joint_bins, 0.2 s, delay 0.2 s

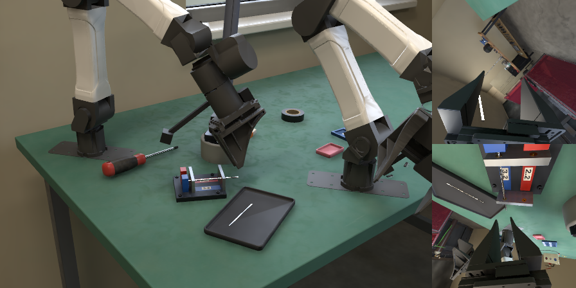R joints 78 3 119 26 83 -43, 148 64 64, -1 54 -84, -85 -45 -28, 25. L joints -57 -35 154 30 20 -24, 274 348 109, 89 -36 -29, 17 84 -51, 75. Camera 957 234 482, -88 -23 -42, -25 97 0

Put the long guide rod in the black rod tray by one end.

123 130 137 118 124 135 55 128 128 128 128 128 128 255
